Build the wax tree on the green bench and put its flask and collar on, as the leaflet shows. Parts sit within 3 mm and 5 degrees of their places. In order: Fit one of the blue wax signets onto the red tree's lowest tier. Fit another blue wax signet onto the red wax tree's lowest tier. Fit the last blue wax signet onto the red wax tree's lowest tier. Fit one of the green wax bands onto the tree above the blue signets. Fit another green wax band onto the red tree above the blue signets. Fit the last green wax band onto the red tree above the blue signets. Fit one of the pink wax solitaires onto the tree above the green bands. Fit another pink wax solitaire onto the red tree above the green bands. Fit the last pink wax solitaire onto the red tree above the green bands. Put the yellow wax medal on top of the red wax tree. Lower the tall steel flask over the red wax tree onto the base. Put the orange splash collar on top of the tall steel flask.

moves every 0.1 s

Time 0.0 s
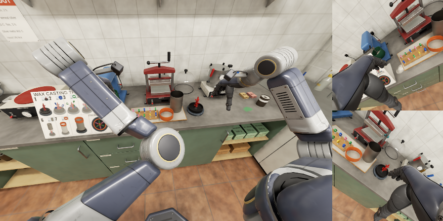C543 R564580353500600500480500598096t515488623i521606624m504606625r487607622l472604602e613577285 L441573341500600500520500402096t515512623i521394624m504394625r487393622l472396602e496566283 E488542

R499499498 L499500498
R499496498 L499497498
R499489499e500491501 L499490499e499491500
R499483499e500484500 L499483499e500483500
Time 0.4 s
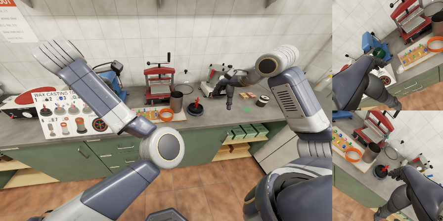C543 R564579353500600500479500598096t515488623i521606624m504606625r487607622l472604602e613578285 L441572341500600500520500402096t515512623i521394624m504394625r487393622l472396602e496566283 E488542

R499482498e500482500 L499482498e500482499
R499486498e500487500 L499486498e500487500
hold
R499498499
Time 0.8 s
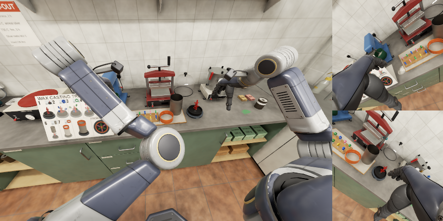C542 R564579353500600500480500598096t515488623i521606624m504606625r487607622l472604602e613577285 L441572341500600500520500402096t515512623i521394624m504394625r487393622l472396602e496565283 E488542

hold
hold
hold
hold
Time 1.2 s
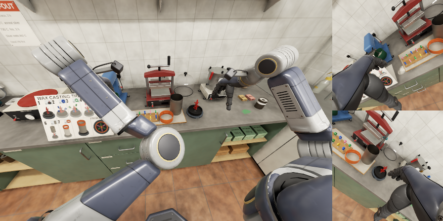C543 R564579353500600500480500598096t515488623i521606624m504606625r487607622l472604602e613577285 L441572341500600500520500402096t515512623i521394624m504394625r487393622l472396602e496565283 E488542

L498498498501500500500
L497496500502500500500
L496493503504500501500e495504504
L494489506507500502500e494509505
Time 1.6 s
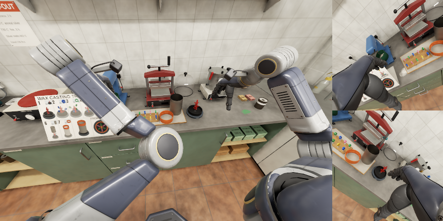C543 R564579353500600500480500598096t515488623i521606624m504606625r487607622l472604602e613577285 L440570342499600504520505402096t515512623i521394624m504394625r487393622l472396602e495566284 E488542

L492485507509500503500e491511507
L491481508511500504500e489511508
L491478509512501505500e485513510
L493474510514502505500e484515510
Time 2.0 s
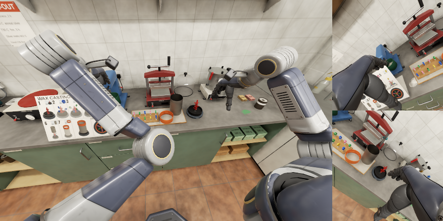C543 R564580353500600500480500598096t515488623i521606624m504606625r487607622l472604602e613577285 L436562347492597521518523404096t515512623i521394624m504394625r487393622l472396602e490571288 E488542

L494471510516503507500e482516510
L496468510517504508500e478518511
L498466509517505510500e472519512
L501464507517506512500e470520511
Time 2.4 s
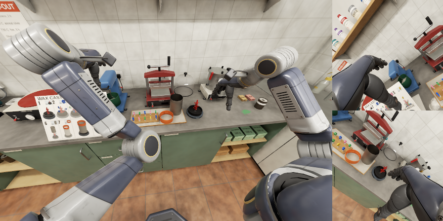C543 R564579353500600500480500598096t515488623i521606624m504606625r487607622l472604602e613577285 L435547353481587546507548412096t515512623i521394624m504394625r487393622l472396602e481579292 E488542

L504464504517507513500e465519511
L506466501516508515500e460519510
L507469499515508517500e455517509
L507473497514508518500e454515506
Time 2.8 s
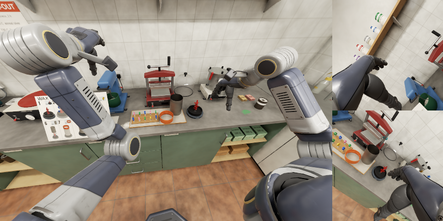C543 R564579353500600500480500598096t515488623i521606624m504606625r487607622l472604602e613577285 L438531355468567567483566427096t515512623i521394624m504394625r487393622l472396602e463587297 E488542

L508478496511508519500e450513504
L509484495509508521500e446510501
L510494495507508522500e445510496
L512505496504508521500e445509491
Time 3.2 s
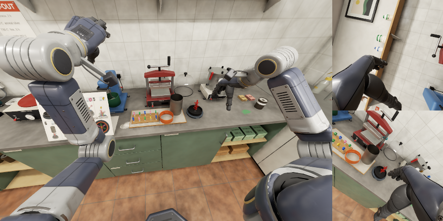C543 R564579353500600500480500598096t515488623i521606624m504606625r487607622l472604602e613577285 L443526354458545579453563438096t515512623i521394624m504394625r487393622l472396602e440591297 E488542

L513517497500509521500e445508486
L513529498496510520500e446507482
L511541499492510518500e450507478
L508551497489511516500e452506473
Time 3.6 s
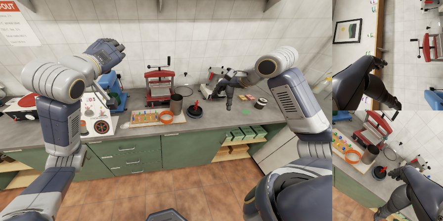C543 R564579353500600500480500598096t515488623i521606624m504606625r487607622l472604602e613577285 L449541354457539581428540443096t515512623i521394624m504394625r487393622l472396602e417595290 E488542

L505559494486511513500e454506469
L502565490483510510500e458506467
L500569485482510508500e463505465
L498570480481509505500e468505464
